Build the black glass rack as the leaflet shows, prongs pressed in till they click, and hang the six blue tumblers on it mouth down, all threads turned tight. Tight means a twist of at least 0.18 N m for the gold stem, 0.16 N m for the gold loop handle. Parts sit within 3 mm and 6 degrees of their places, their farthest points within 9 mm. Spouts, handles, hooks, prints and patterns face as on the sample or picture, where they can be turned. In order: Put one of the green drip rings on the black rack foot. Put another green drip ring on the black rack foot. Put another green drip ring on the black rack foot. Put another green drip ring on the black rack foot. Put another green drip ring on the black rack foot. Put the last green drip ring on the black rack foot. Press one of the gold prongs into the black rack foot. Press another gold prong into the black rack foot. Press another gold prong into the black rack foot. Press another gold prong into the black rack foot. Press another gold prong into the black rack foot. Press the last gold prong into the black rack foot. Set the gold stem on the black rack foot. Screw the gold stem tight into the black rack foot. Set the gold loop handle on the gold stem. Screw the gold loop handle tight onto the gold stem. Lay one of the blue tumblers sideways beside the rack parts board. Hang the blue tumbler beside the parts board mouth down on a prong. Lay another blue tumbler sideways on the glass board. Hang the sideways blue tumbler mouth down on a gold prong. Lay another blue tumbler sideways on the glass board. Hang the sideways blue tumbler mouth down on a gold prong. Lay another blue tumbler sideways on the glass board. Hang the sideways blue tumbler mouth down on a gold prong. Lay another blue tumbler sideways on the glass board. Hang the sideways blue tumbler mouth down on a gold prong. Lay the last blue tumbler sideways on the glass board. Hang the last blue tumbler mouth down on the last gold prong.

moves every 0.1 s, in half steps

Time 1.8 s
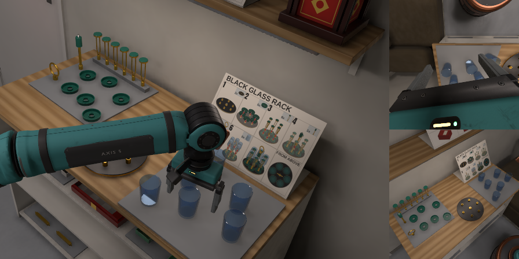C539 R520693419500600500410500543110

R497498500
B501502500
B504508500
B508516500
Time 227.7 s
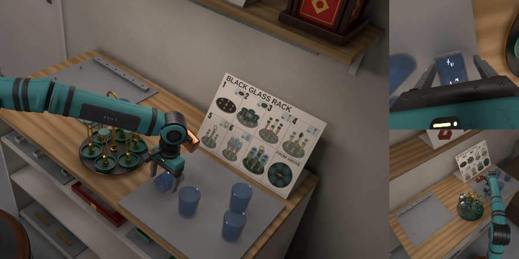C539 R502759492496600496424500565088

R500496503556500451500
R500494503556500451500
R500494503556500451500
R500492500556502451500
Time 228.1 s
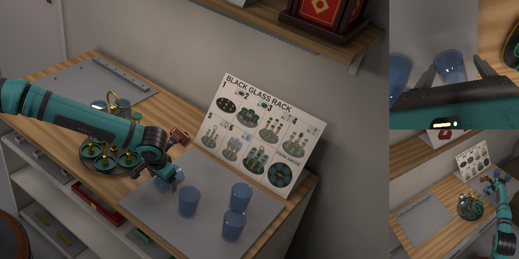C539 R503758493522594526424500565088

R500494500554502452500
R499492498552502456500
R499494498549500458500
R500492497547500459500
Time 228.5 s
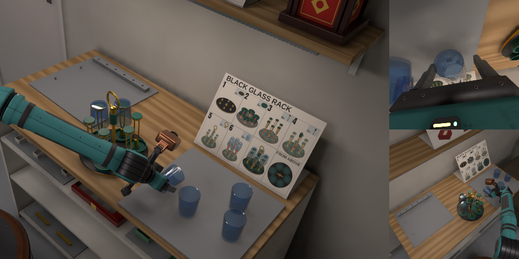C539 R503758493544574552424499565088

R500492497539502465500
R500492497525502477500
R499494498
hold
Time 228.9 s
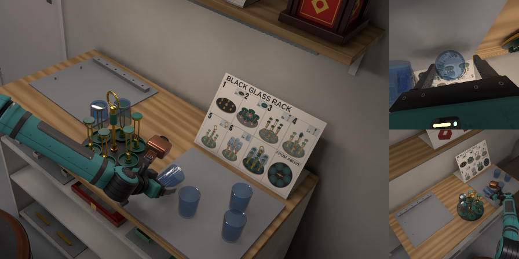C539 R503757493554556562425500566088

hold
hold
R502498496500500500490
R507496493500500500460
R509496491500500500460
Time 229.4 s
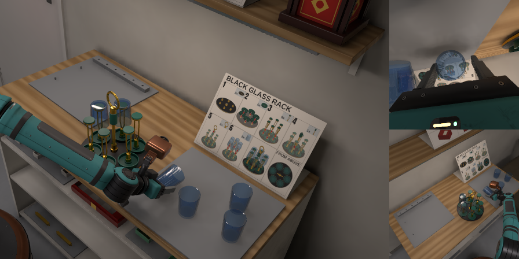C539 R504757492554556563425500566067

R504496495500500500460
R500496497499500498490
R497492500497500500490
R496468498493496505490
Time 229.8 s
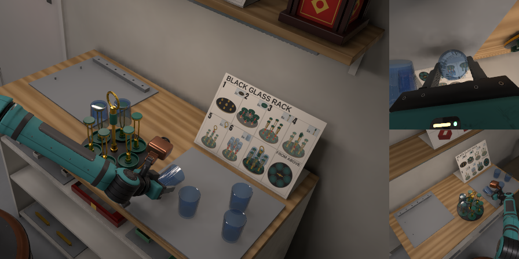C539 R505757492554556562425500566060

R494436499486490512500
R490406500473482521500
R485388503462474529500
R478384513451470532500
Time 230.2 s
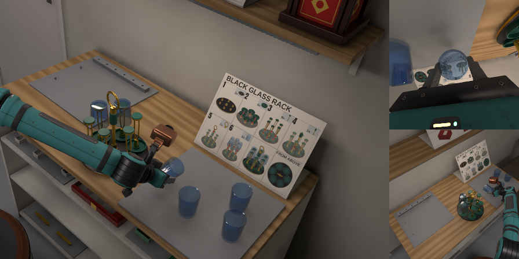C539 R503745492543568559419500559060

R468386525445468534500
R458392544444468532500
R449396560443468530500
R444402574444468528500
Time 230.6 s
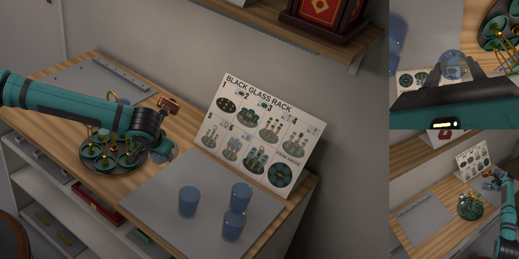C539 R498728498520589540410500544060

R443406582441468524500
R441412586439468521500
R441418586438468519500
R441428586438468517500
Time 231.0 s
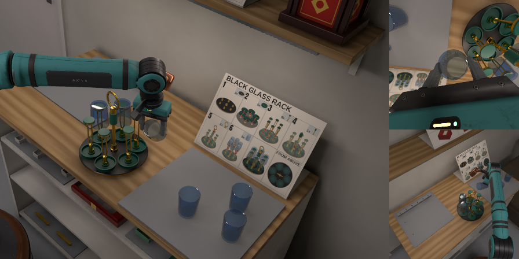C539 R489714511504600509404501527060

R444438586437468515500
R445450588436466511500
R446456587435466509500
R448462586435466505500
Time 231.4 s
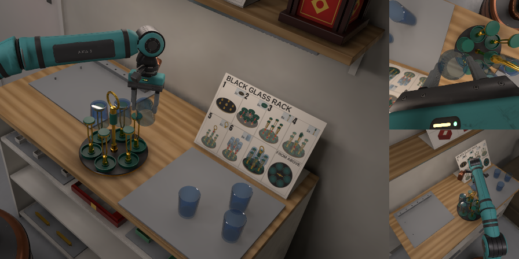C539 R481706525499596474400501508060

R453470580436468503500
R466492559444472500500
R480514534456478500500
R491520511472486498500
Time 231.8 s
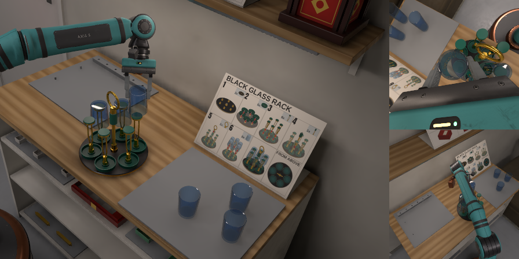C539 R475704536505583444400500492060

hold
R496502501497498500500
hold
hold
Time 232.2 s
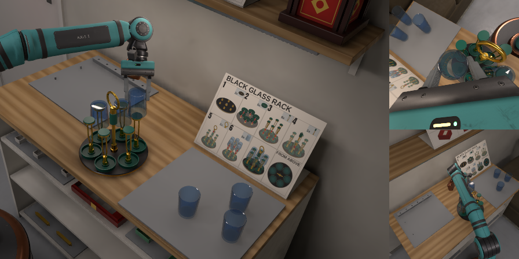C539 R474705536507579440401500489060

hold
R499522498
R499548498
R499578498
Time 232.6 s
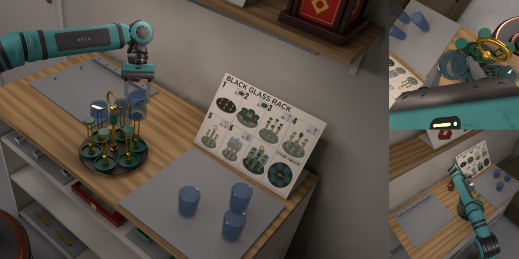C539 R475710536507579440401500489060

R497590500
R496588501
R496576501
R496558501
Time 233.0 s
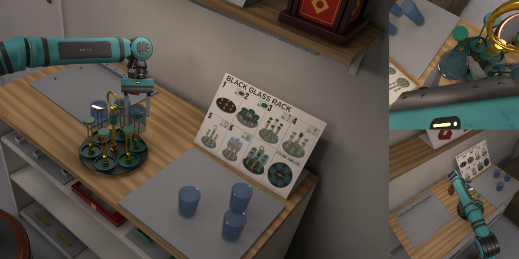C539 R475724536507579439401500489060

R497540500
R497522500
hold
hold
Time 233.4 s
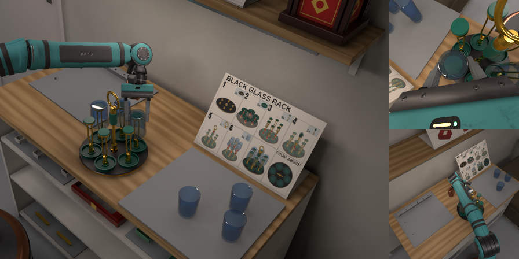C539 R474729536507580440401500489060

R497498500
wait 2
R499498498500500500510
R499498498500500500509
hold
